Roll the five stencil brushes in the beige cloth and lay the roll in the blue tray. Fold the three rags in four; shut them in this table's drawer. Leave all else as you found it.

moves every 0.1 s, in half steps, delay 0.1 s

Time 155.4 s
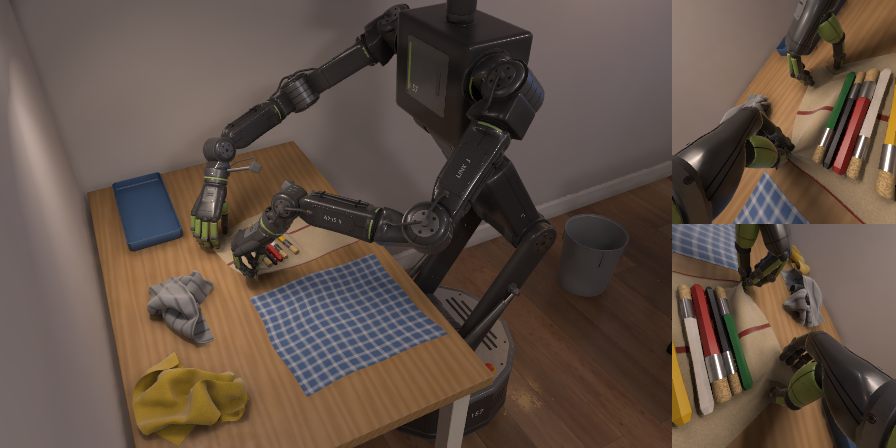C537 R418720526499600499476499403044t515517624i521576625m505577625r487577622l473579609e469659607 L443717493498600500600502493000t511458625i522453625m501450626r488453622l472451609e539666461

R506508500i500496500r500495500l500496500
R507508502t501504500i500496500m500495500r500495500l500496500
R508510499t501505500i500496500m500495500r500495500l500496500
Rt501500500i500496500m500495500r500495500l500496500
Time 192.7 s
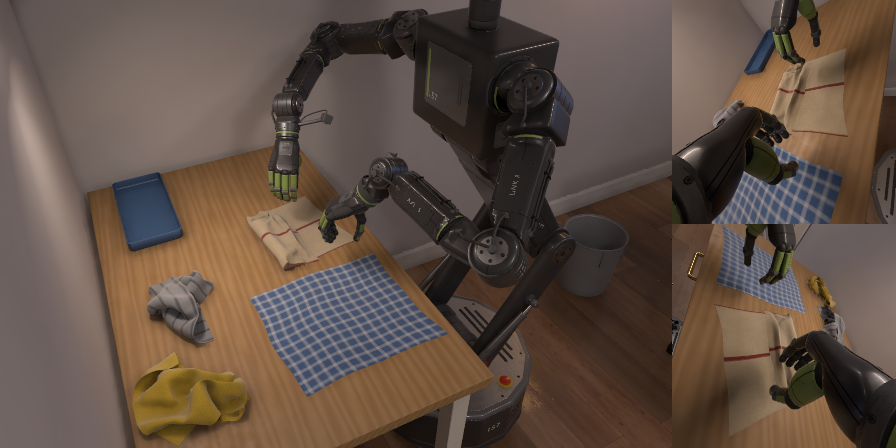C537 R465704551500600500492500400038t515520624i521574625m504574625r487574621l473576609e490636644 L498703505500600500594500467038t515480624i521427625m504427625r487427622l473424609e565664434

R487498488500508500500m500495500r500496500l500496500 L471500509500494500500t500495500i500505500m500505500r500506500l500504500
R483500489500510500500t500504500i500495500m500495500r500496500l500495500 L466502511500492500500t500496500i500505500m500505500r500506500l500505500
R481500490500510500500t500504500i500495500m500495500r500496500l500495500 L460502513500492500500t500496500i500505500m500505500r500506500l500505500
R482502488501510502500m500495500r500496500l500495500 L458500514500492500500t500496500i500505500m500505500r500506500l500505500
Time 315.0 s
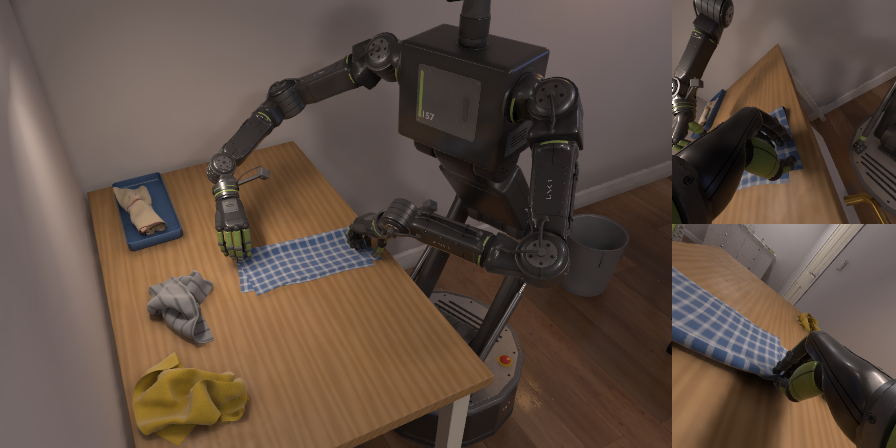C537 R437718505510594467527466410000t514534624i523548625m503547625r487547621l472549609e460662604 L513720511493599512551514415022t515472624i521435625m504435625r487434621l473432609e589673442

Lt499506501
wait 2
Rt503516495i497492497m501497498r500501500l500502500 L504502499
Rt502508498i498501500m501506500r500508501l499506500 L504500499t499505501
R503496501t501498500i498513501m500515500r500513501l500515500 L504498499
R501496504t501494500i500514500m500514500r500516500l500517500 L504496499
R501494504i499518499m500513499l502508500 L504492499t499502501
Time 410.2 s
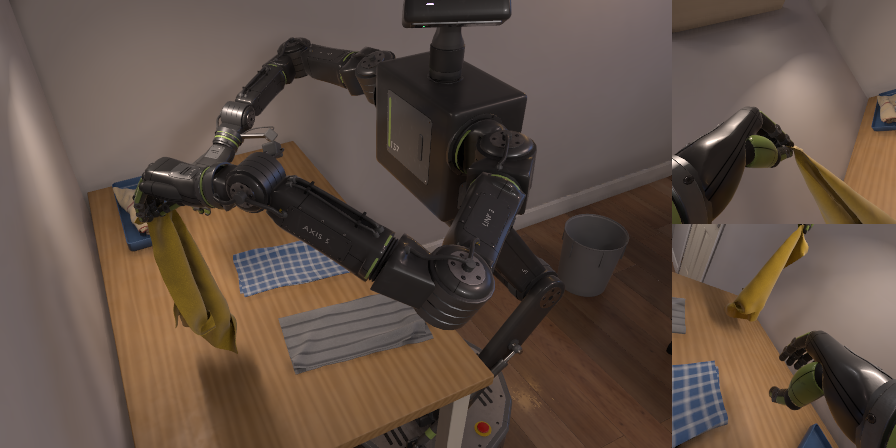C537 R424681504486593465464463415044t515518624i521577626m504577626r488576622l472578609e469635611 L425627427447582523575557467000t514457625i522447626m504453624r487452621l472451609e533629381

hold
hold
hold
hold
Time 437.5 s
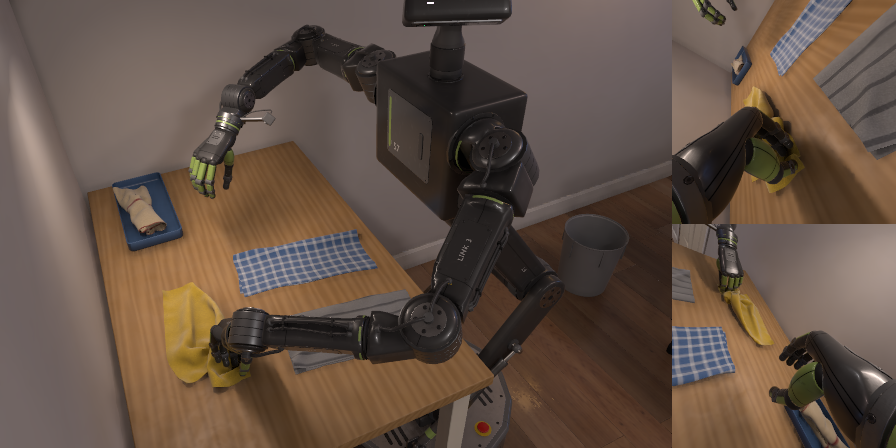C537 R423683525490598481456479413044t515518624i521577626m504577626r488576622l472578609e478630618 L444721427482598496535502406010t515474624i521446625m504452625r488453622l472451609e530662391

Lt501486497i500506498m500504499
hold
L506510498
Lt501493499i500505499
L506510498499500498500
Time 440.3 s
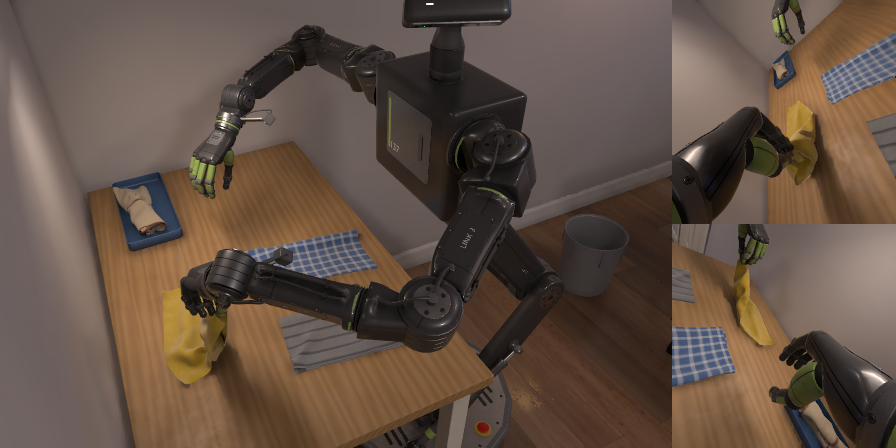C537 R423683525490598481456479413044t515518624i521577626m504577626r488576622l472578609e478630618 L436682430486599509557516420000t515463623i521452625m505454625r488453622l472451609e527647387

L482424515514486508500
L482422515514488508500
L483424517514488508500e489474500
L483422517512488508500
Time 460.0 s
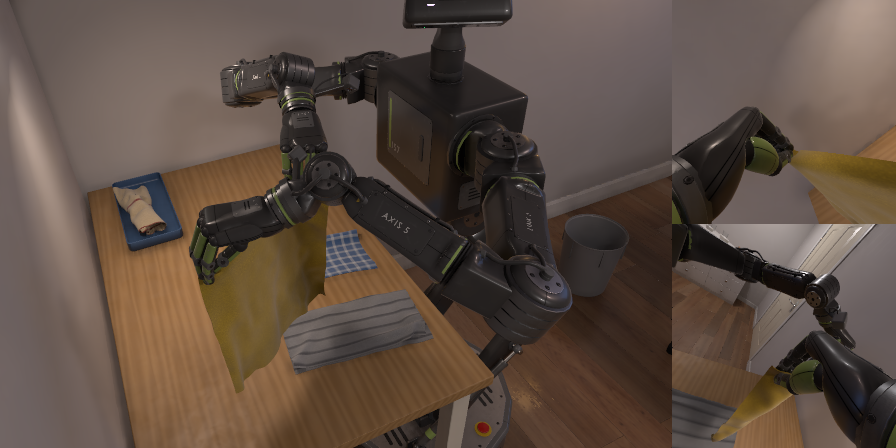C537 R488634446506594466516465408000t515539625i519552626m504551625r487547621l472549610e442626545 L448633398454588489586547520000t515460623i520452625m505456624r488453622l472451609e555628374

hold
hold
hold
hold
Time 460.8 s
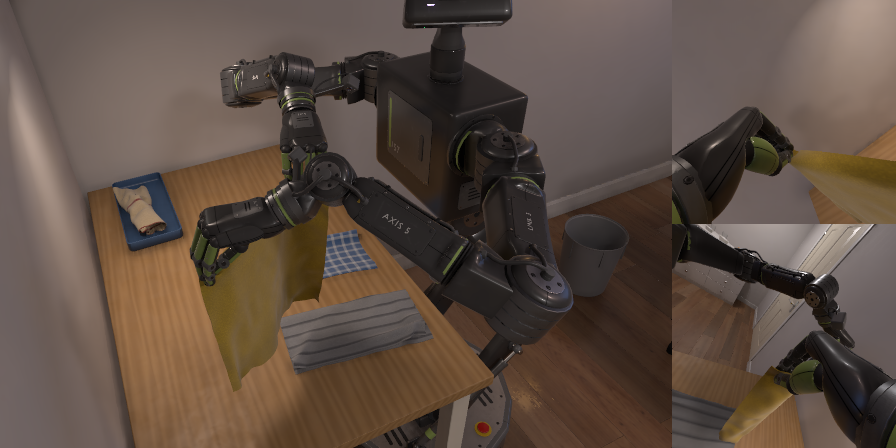C537 R488634447506594466516465408000t515539625i519552626m504551625r487547621l472549610e442626545 L448633398454588489586547520000t515460623i520452625m505456624r488453622l472451609e555628374

R500498504500500500500
hold
hold
hold
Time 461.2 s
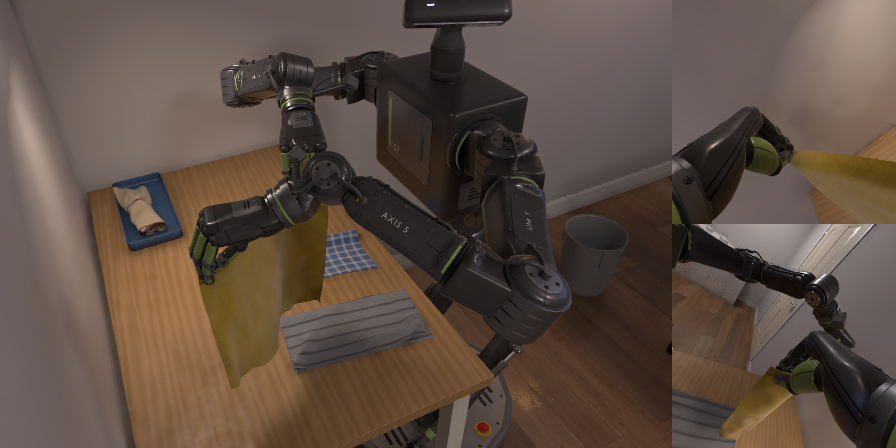C537 R488634447506594466516465408000t515539625i519552626m504551625r487547621l472549610e442626545 L448633398454588489586547520000t515460623i520452625m505456624r488453622l472451609e555628374

hold
hold
hold
hold
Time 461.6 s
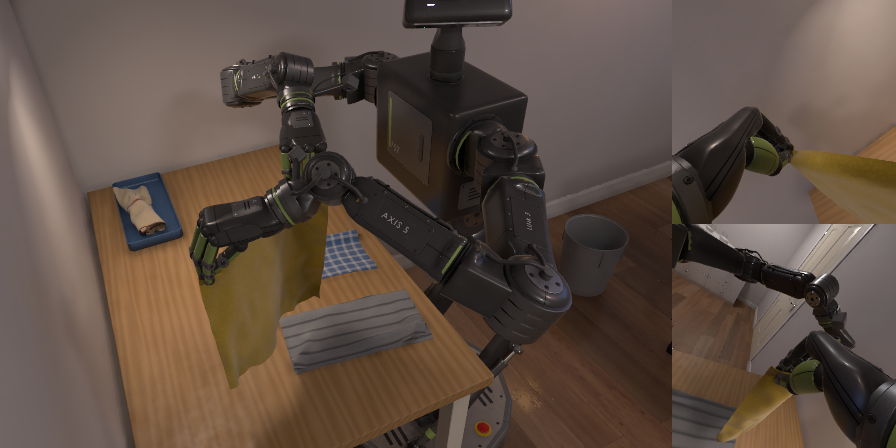C537 R488634447506594466516465408000t515539625i519552626m504551625r487547621l472549610e442626545 L448633398454588489586547520000t515460623i520452625m505456624r488453622l472451609e555628374

hold
hold
hold
hold
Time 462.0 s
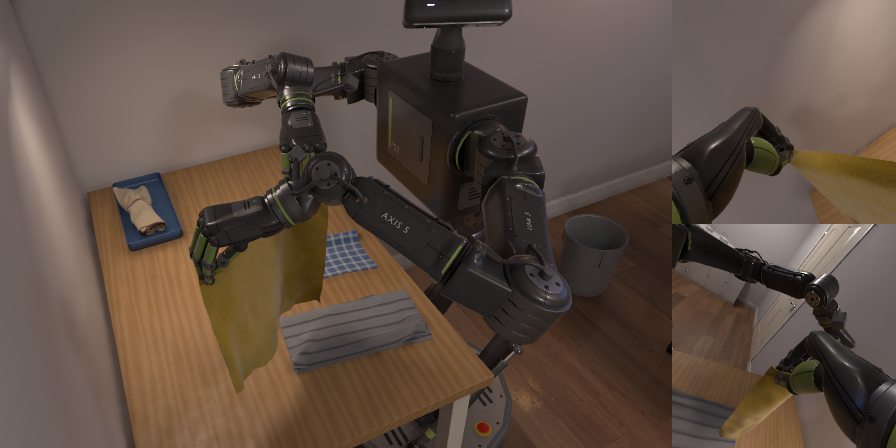C537 R488634447506594466516465408000t515539625i519552626m504551625r487547621l472549610e442626545 L448633398454588489586547520000t515460623i520452625m505456624r488453622l472451609e555628374

hold
hold
hold
hold
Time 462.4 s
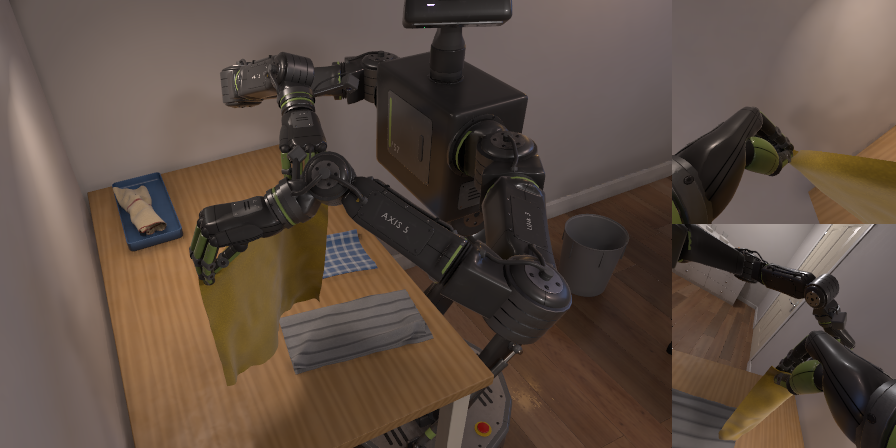C537 R488634447506594466516465408000t515539625i519552626m504551625r487547621l472549610e442626545 L448633398454588489586547520000t515460623i520452625m505456624r488453622l472451609e555628374

hold
hold
hold
hold
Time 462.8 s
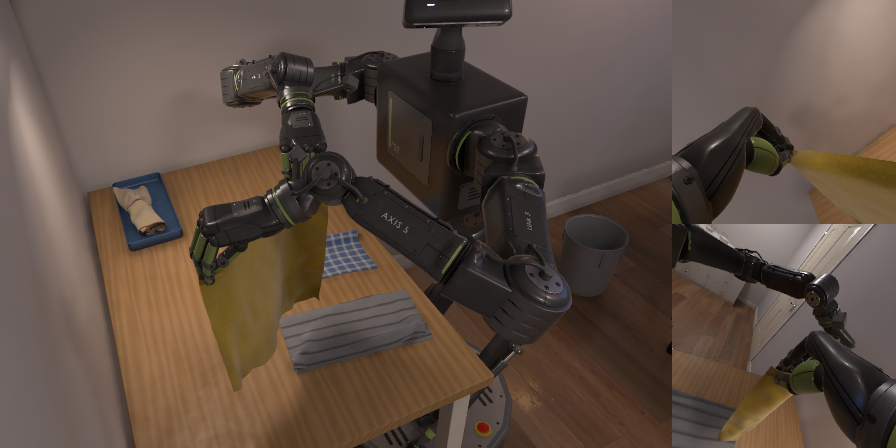C537 R488634447506594466516465408000t515539625i519552626m504551625r487547621l472549610e442626545 L448633398454588489586547520000t515460623i520452625m505457624r488453622l472451609e555628374

hold
hold
hold
hold
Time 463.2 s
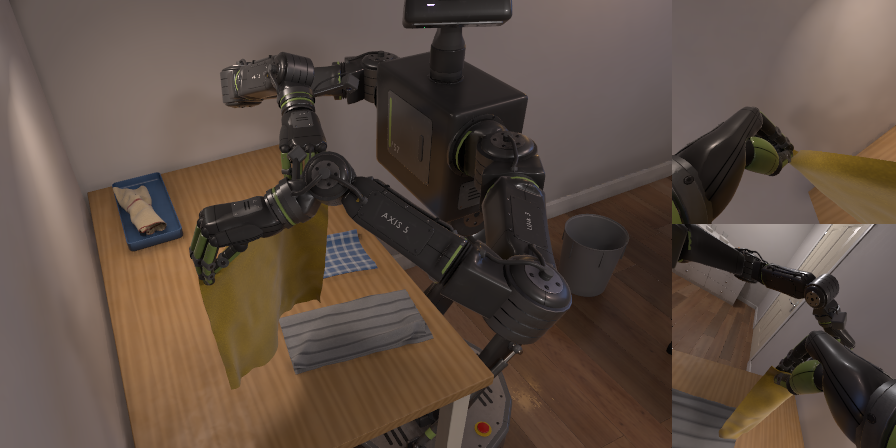C537 R488634447506594466516465408000t515539625i519552626m504551625r487547621l472549610e442626545 L448633398454588489586547520000t515460623i520452625m505457624r488453622l472451609e555628374

hold
hold
hold
hold
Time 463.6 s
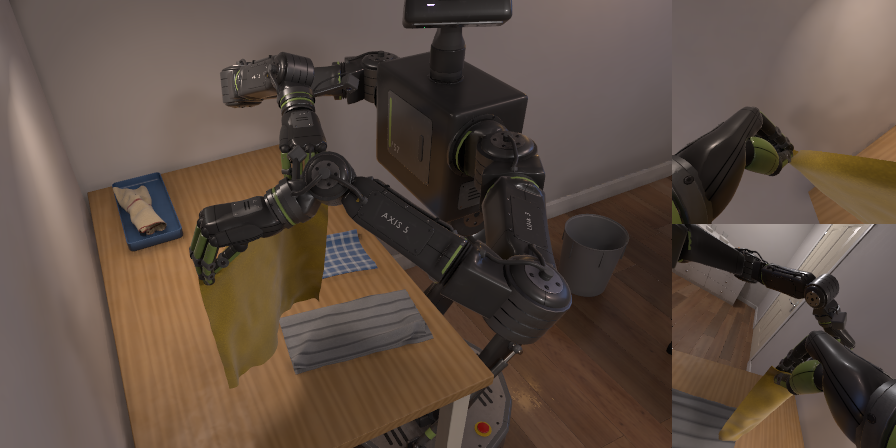C537 R488634447506594466516465408000t515539625i519552626m504551625r487547621l472549610e442626545 L448633398454588489586547520000t515460623i520452625m505457624r488453622l472451609e555628374

hold
hold
hold
hold
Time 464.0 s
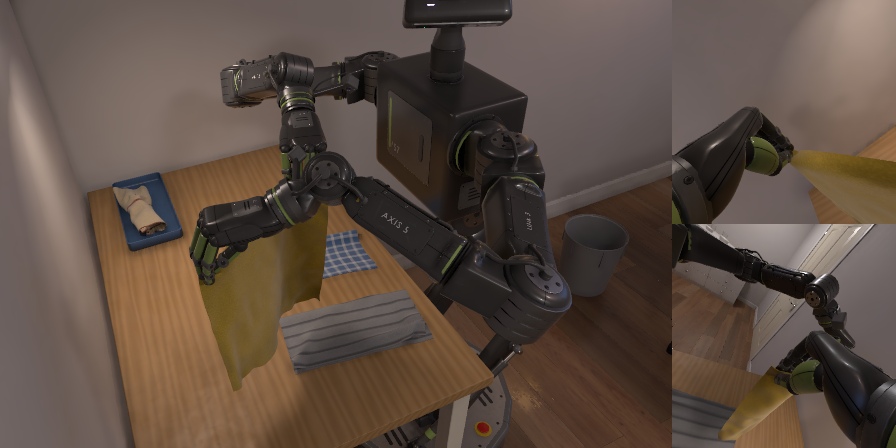C537 R488634447506594466516465408000t515539625i519552626m504551625r487547621l472549610e442626545 L448633398454588489586547520000t515460623i520452625m505457624r488453622l472451609e555628374

hold
hold
B496502498
B487506495
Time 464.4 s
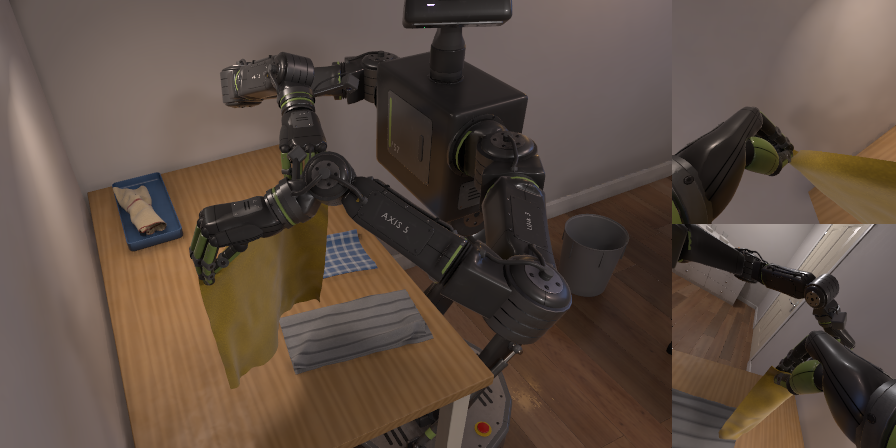C537 R488634447506594466516465408000t515539625i519552626m504551625r487547621l472549610e442626545 L448633398454588489586547520000t515460623i520452625m505457624r488453622l472451609e555628374

B475513489
R514494503 B463519484
B454524480
B447527478
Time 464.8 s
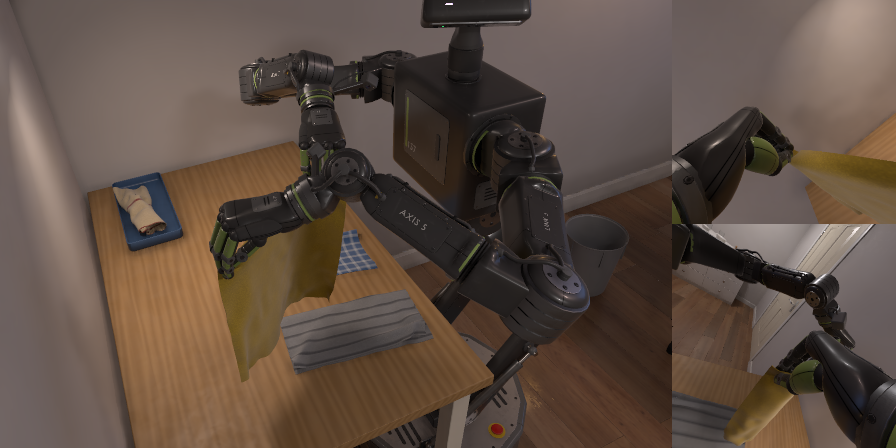C537 R499634449505594466513465407000t515539625i519552626m504551625r487547621l472549610e454626548 L457633402454588491587547517000t515460623i520452625m505457624r488453622l472451609e562628373

B445528477
B446528477
B450526479
B457522481
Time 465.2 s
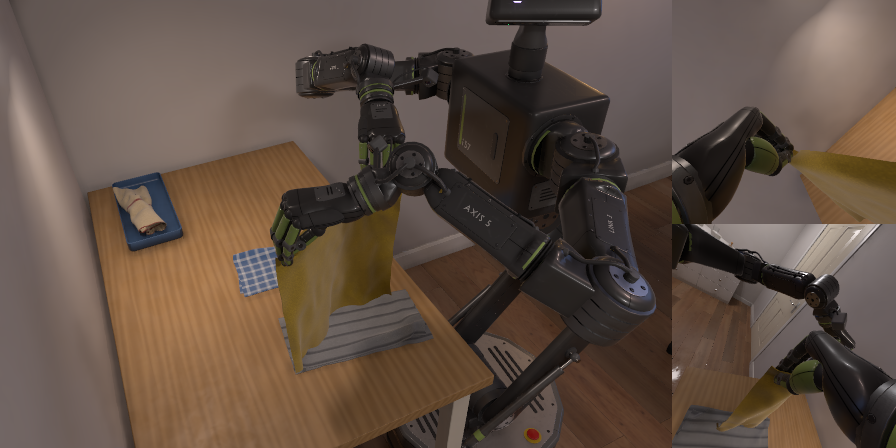C537 R523633451502594465507465406000t514539625i519552626m504551625r487547621l472549610e483626553 L478633407453588494588547511000t515460623i520452625m505457624r488453622l472451609e579628372

B466517485
B477512490
B489506496
B497505496
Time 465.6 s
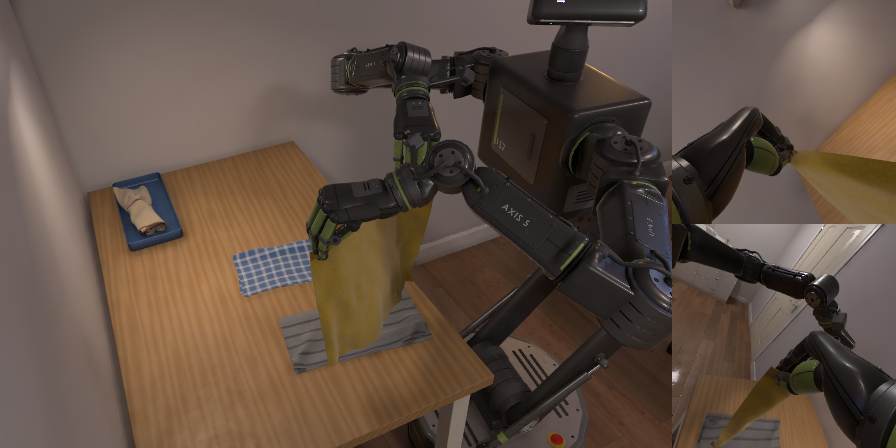C537 R535633452501594465503465406000t514539625i519552626m504551625r487547621l472549610e502626556 L489633410453588496588547507000t515460623i520452625m505457624r488453622l472451609e589628370

B497512493
B493523486
B489533481
B486542476
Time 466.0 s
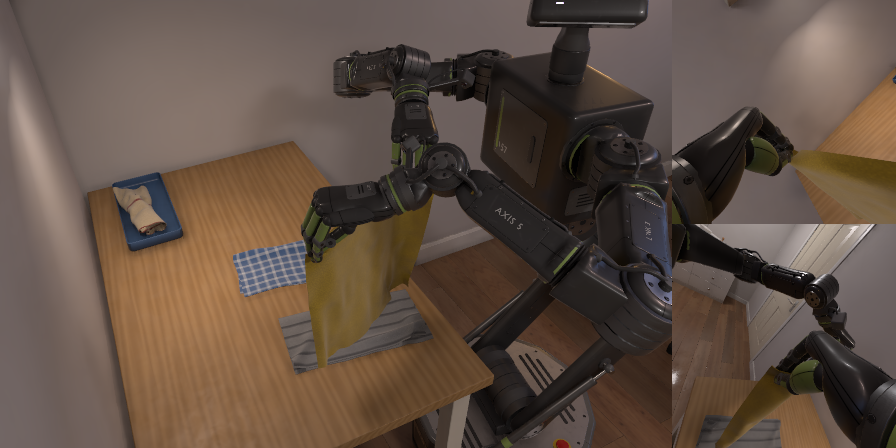C537 R536634448500594465499465406000t514539625i519552626m504551625r487547621l472549610e510626552 L488634408454589497588546504000t515460623i520452625m505457624r488453622l472451609e590628363

B483549472
B482554468
L496500501500500500500 B482557466
B482558465
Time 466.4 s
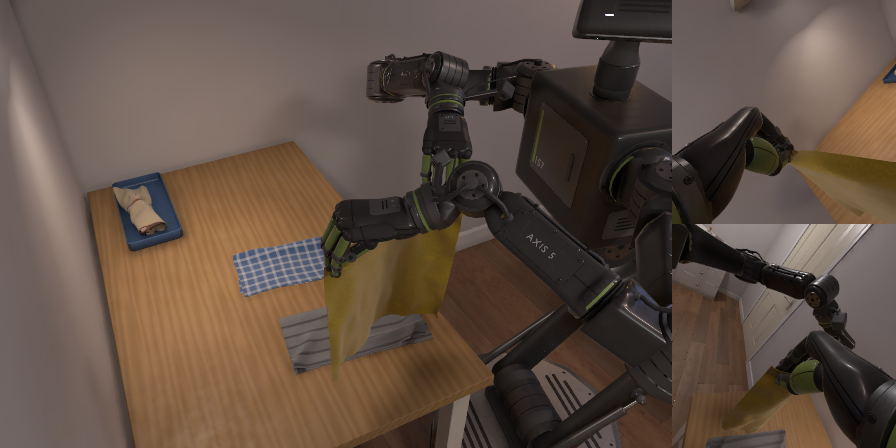C537 R546633436497594465492465407000t514539625i519552626m504551625r487547621l472549610e524626544 L494633399453588501588547497000t515460623i520452625m505457624r488453622l472451609e591628350

B481558465
R501498504 B481557466
B483553468
B485547472
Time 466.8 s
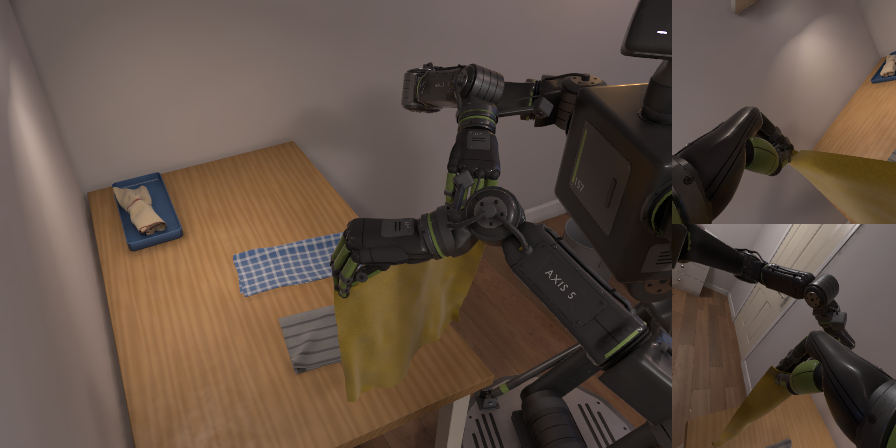C537 R553634421494594466482465408000t514539625i519552626m504551625r487547621l472549610e543626531 L499633390453588506587547488000t515460623i520452625m505457624r488453622l472451609e590628331

B487540476
B490531482
B493521487
B496512493
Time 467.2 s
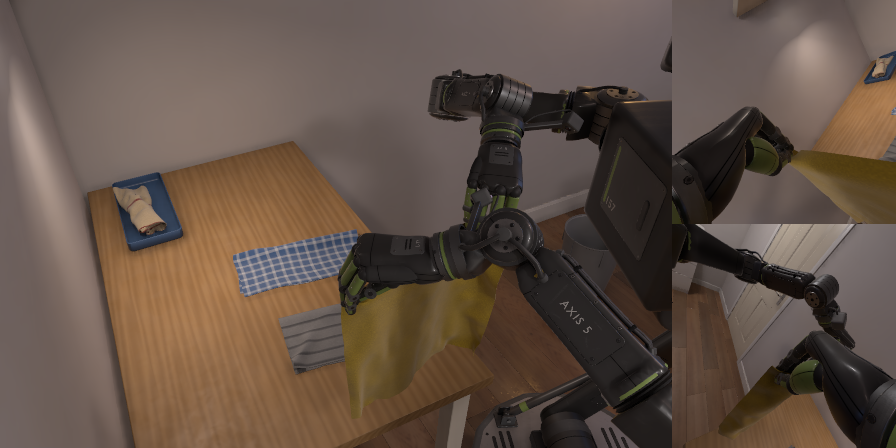C537 R557634410491594467476465409000t514539625i519552626m504551625r487547621l472549610e557627519 L501633383454588509586547482000t515460623i520452625m505457624r488453622l472451609e587628316

hold
hold
hold
hold
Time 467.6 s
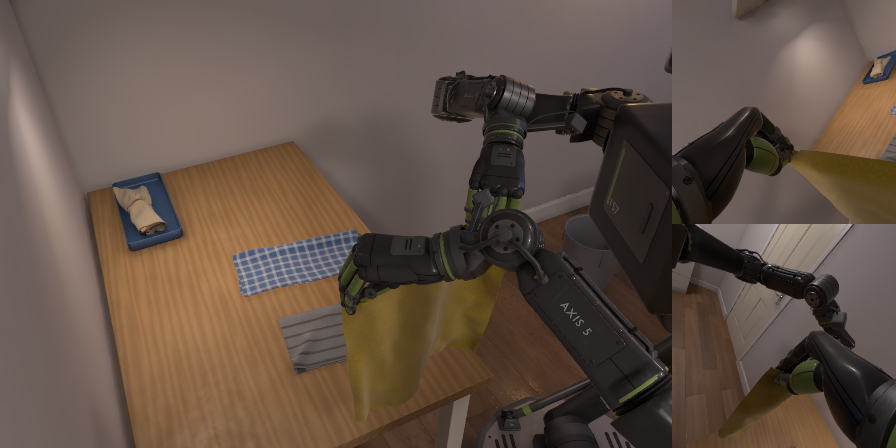C537 R557634410491594466476465410000t514539625i519552626m504551625r487547621l472549610e558627519 L501633383454588509586547482000t515460623i520452625m505457624r488453622l472451609e587628316

hold
hold
hold
hold
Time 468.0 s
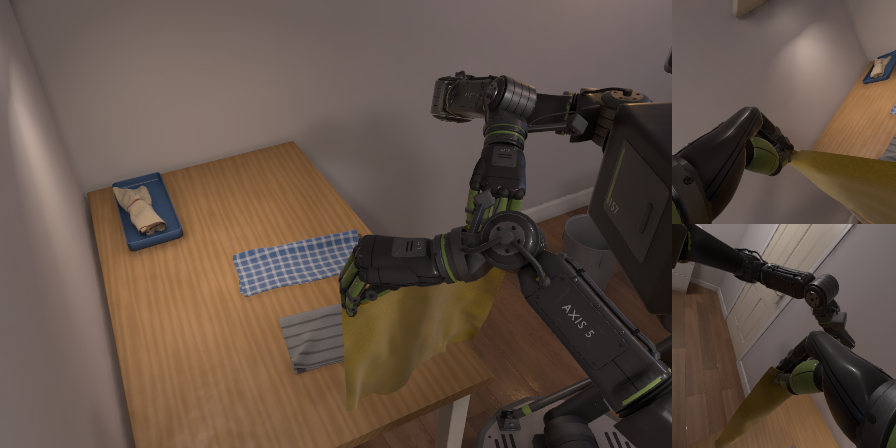C537 R558634409491594467476465409000t514539625i519552626m504551625r487547621l472549610e558626518 L501633382454588509586547482000t515460623i520452625m505457624r488453622l472451609e588628315

hold
hold
hold
hold
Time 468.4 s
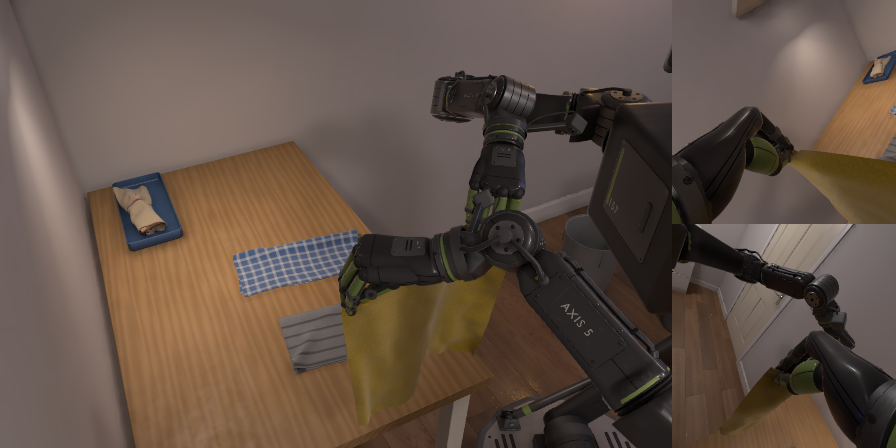C537 R558634410491594466476465409000t514539625i519552626m504551625r487547621l472549610e558626518 L501633383454588509586547482000t515460623i520452625m505457624r488453622l472451609e588628315

hold
hold
hold
hold
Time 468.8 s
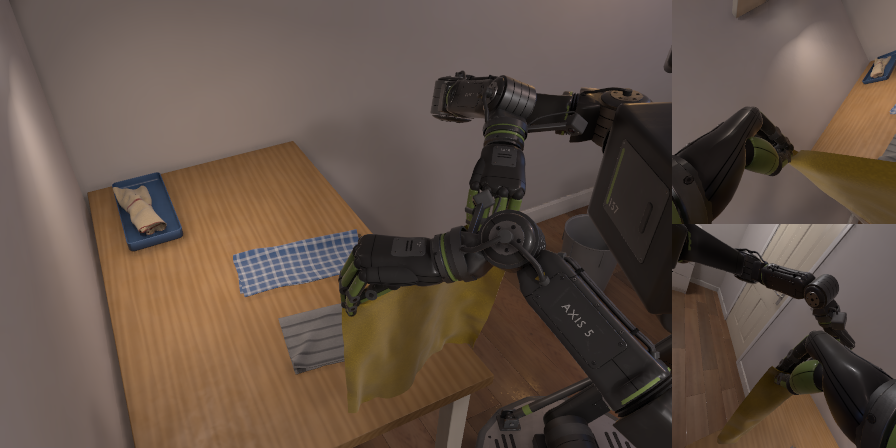C537 R558634410491594466476465409000t514539625i519552626m504551625r487547621l472549610e558626518 L501633383454588509586547482000t515460623i520452625m505457624r488453622l472451609e588628315

hold
hold
hold
hold
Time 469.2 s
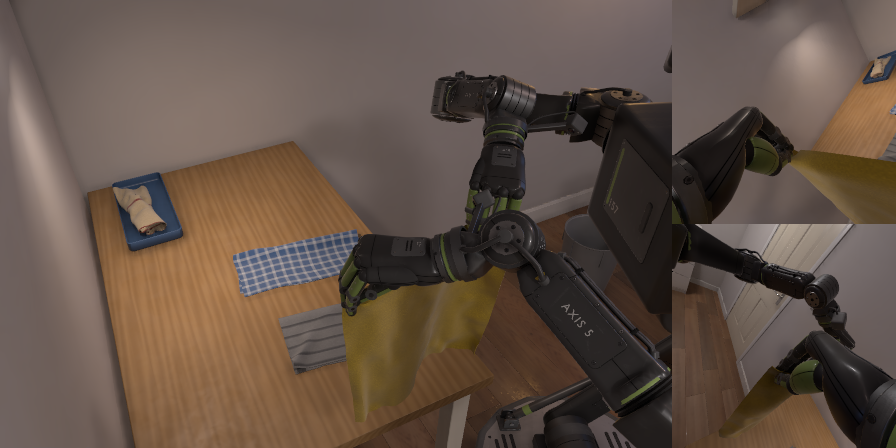C537 R558634410491594466476465409000t514539625i519552626m504551625r487547621l472549610e558626518 L501633383454588509586547482000t515460623i520452625m505457624r488453622l472451609e588628315

hold
hold
hold
hold
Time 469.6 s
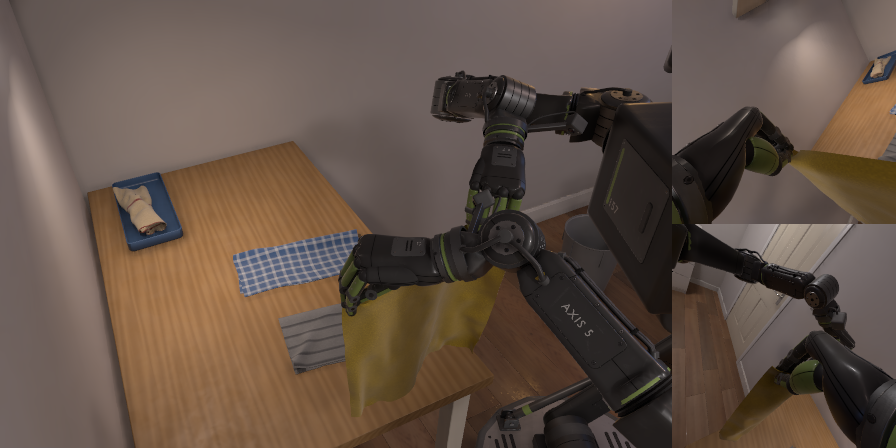C537 R558634410491594466476465409000t514539625i519552626m504551625r487547621l472549610e558626518 L501633383454588509586547482000t515460623i520452625m505457624r488453622l472451609e588628315

hold
hold
hold
hold
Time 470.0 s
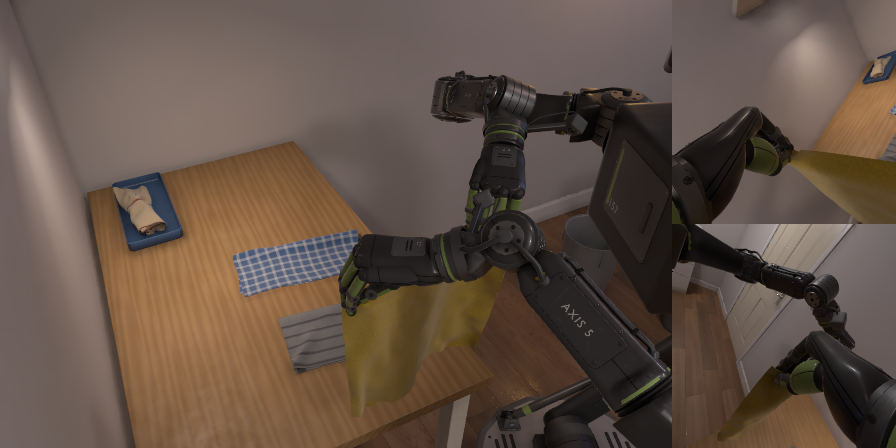C537 R558634410491594466476465409000t514539625i519552626m504551625r487547621l472549610e558626518 L501633383454588509586547482000t515460623i520452625m505457624r488453622l472451609e588628315

hold
hold
hold
hold
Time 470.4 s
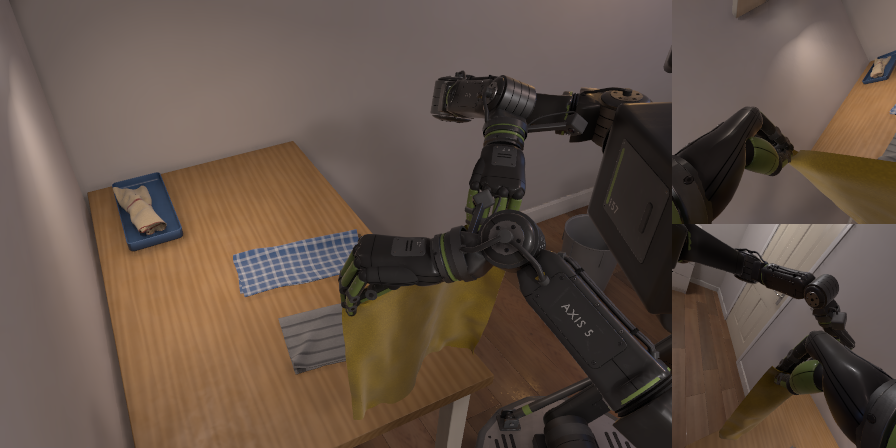C537 R558634410491594466476465409000t514539625i519552626m504551625r487547621l472549610e558626518 L501633383454588509586547482000t515460623i520452625m505457624r488453622l472451609e588628315

hold
hold
hold
hold
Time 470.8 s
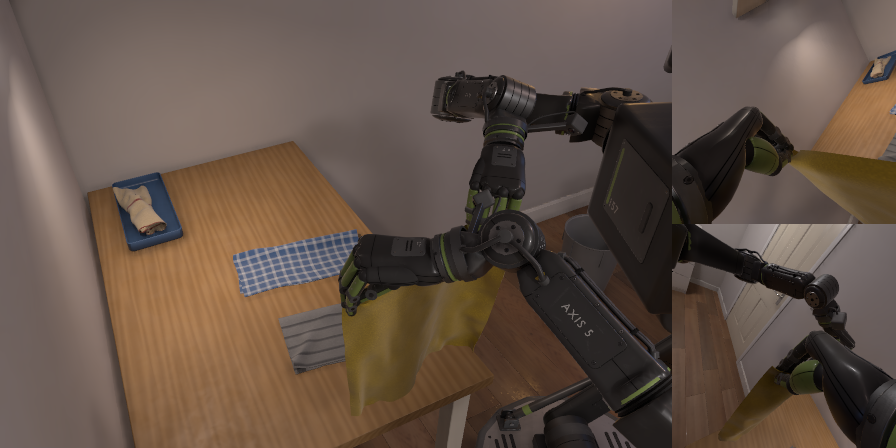C537 R558634410491594466476465409000t514539625i519552626m504551625r487547621l472549610e558626518 L501633383454588509586547482000t515460623i520452625m505457624r488453622l472451609e588628315

hold
hold
hold
hold
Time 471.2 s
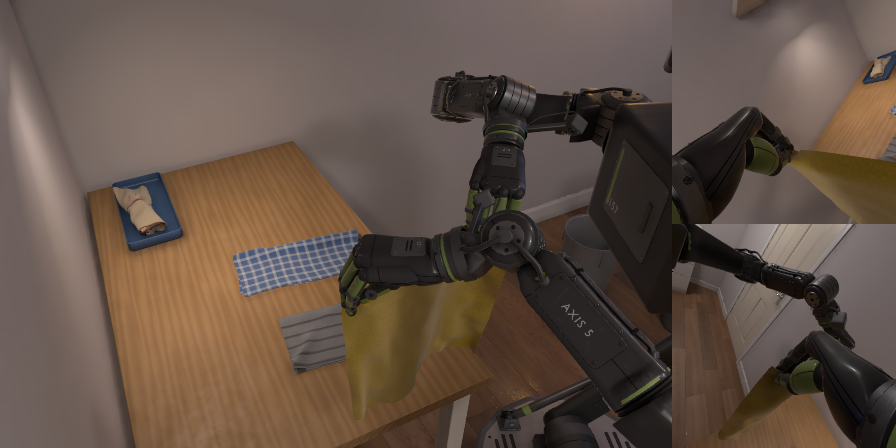C537 R558634410491594466476465409000t514539625i519552626m504551625r487547621l472549610e558626518 L501633383454588509586547482000t515460623i520452625m505457624r488453622l472451609e588628315

hold
hold
hold
R507504491 L507504491
R513512478 L514512480499500498500
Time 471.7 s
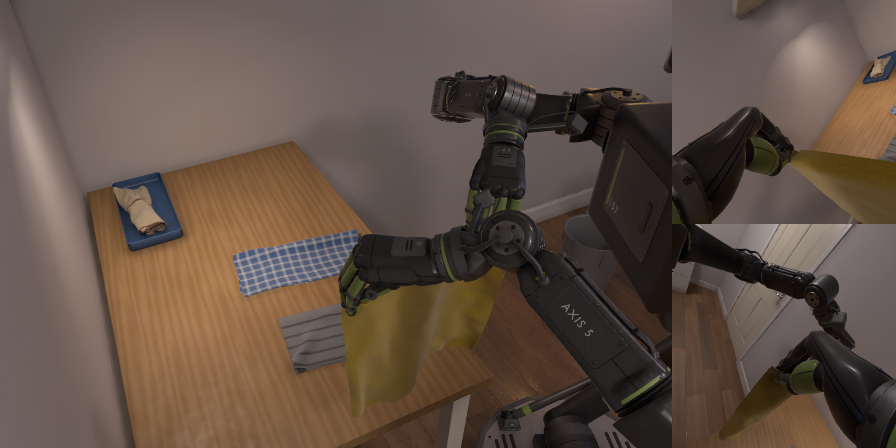C537 R558634410491594466476465409000t514539625i519552626m504551625r487547621l472549610e557626517 L501633383454588509586547482000t515460623i520452625m505457624r488453622l472451609e589628315

R517520467502500499500 L516518470
R518524465 L517524466499500498500
R517526466502500499500 L517528466499500496500
R516530470502500499500 L517530472500502496500
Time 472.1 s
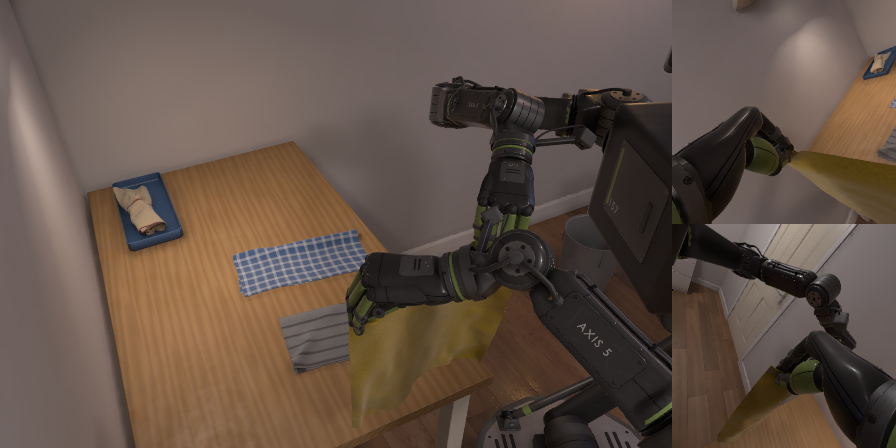C537 R561639402492594468476467409000t514539625i519552626m504551626r487547621l472549610e555628510 L504638375455589509587546482000t515460623i520452625m505457624r488453622l472451609e596630310

R513532478504500500500 L512532480500502496500
R509532486 L508534486498500494500
R506536493504502499500 L504536494498500494500
R503538501504502499500 L503538501498500494500
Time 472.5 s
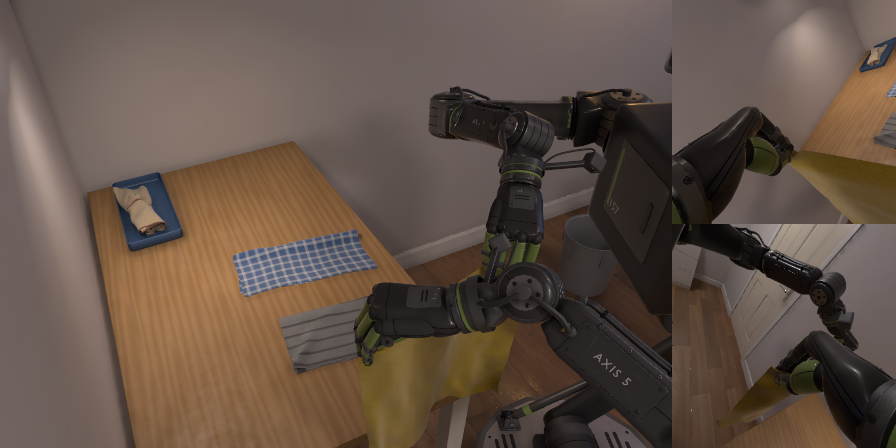C537 R563646397492595470475469408000t514539625i519552626m504551626r487547621l472549610e554631506 L506646371459591509589542481000t515460623i520452625m505457624r488453622l472451609e600631309

R501542504504500499500 L500540504497500493500
R500544506506500500500 L498542507499500492500
R498542507506500500500 L497540508499500492500
R498534507506500498500 L497534510497500493500
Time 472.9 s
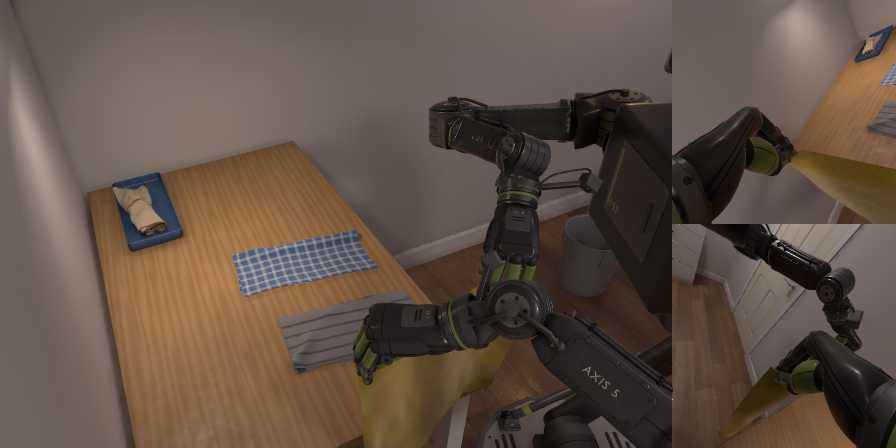C537 R563656398493596474475473407000t514539625i519552626m504551626r487547621l472549610e555636506 L506655371464593508591537481000t515460623i520452625m505457624r488453622l472451609e599634309

R498526511506500498500 L498526511498500494500
R496518517506500500500 L496518517499500496500
R492512523506500500500 L492510523499500496500
R490510530506500498500 L488508530498500494500
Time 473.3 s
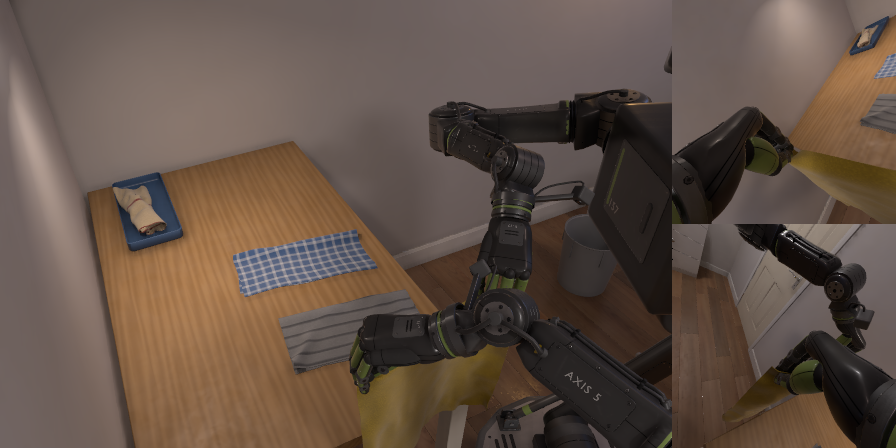C537 R562661400494597478475477406000t514539625i519552626m504551626r487547621l472549610e555637507 L505661373467594507592533480000t515460623i520452625m505457624r488453622l472451609e596635311

R486508536506500498500 L484508536e465502520
R484508541506500498500 L484506541500500496500e462500523
R483506543504500500500 L483504545
R483506545504500500500e513492538 L481506546499500496500
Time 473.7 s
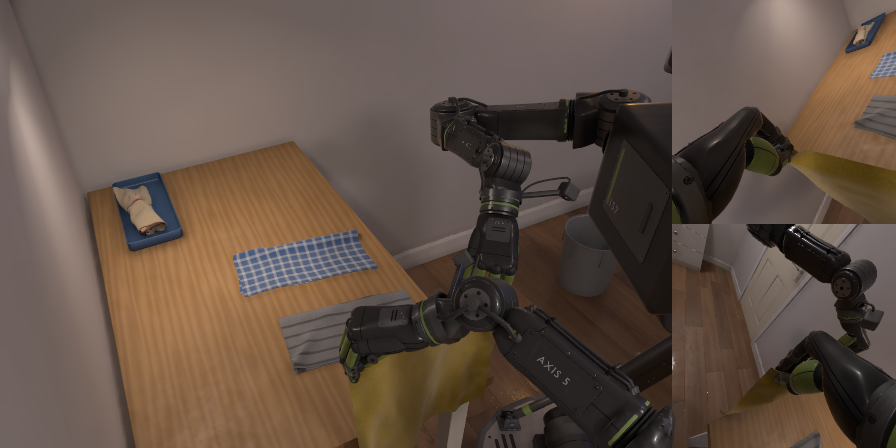C537 R558664408496598482474482405000t514539625i519552626m504551626r487547621l472549610e558637516 L501663381471596506593529480000t515460623i520452625m505457624r488453622l472451609e587636316

R481506546506500498500 L480506547499500496500
R480506547506500498500 L480504547
R483508543504500499500 L483506543499498496500
R484508541504500500500 L484508543
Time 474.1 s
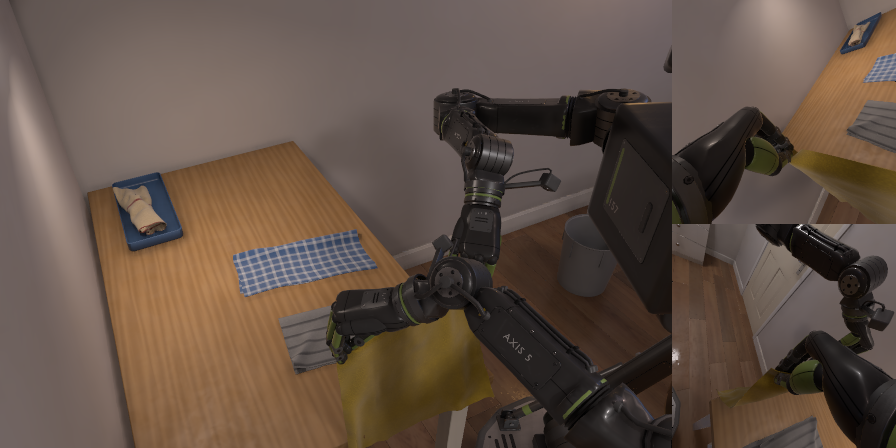C537 R553665418496599486474485404000t514539625i519552626m504551626r487547621l472549610e561636524 L497665391474596506594527480000t515460623i520452625m505457624r488453622l472451609e578637324

R484510543 L483510543499500496500
R483512543504500499500 L483512543500500496500
R483514545504500499500 L481512544500500496500
R481514546504500499500 L481514546498500494500
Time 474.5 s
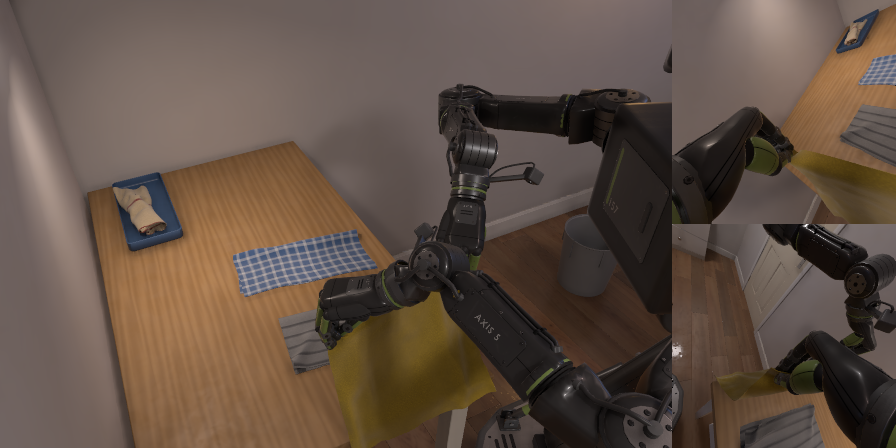C537 R550668425497599488474488404000t514539625i519552626m504551626r487547621l472549610e564637529 L493667399477597505595524480000t515460623i520452625m505457624r488453622l472451609e573638330

R481514544 L481514546498500494500
R482514541504500499500 L483512543499500496500
R485512538 L485512538499500496500
R487510533503500501500 L487510533e479496534
